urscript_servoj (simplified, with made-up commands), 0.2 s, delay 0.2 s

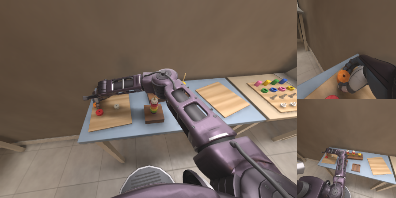R joints 87 -1 -105 73 63 -39 77, 539 209 887, -13 35 -93, 94 35 0, 32, tips 13 17 105, 20 61 106, 5 61 105, -8 34 55, -18 33 50. Torso joints 631. Base. Camera 128 -17 1348, 64 -13 -76, -20 -98 0
servoj([1.5149, -0.0119, -1.8357, 1.2747, 1.0933, -0.6877, 1.3476])
rq_move(155)
set_thumb([0.013, 0.017, 0.105])
set_index([0.020, 0.061, 0.106])
set_middle([0.005, 0.061, 0.105])
set_ring([-0.008, 0.034, 0.055])
set_little([-0.018, 0.033, 0.050])
set_torso([0.631])
set_base([0.000, 0.000, 0.0000])

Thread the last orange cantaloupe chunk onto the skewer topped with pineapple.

rq_move(210)
set_thumb([0.013, 0.023, 0.103])
set_index([0.019, 0.057, 0.105])
set_middle([0.005, 0.059, 0.104])
set_ring([-0.008, 0.034, 0.053])
set_little([-0.018, 0.033, 0.048])
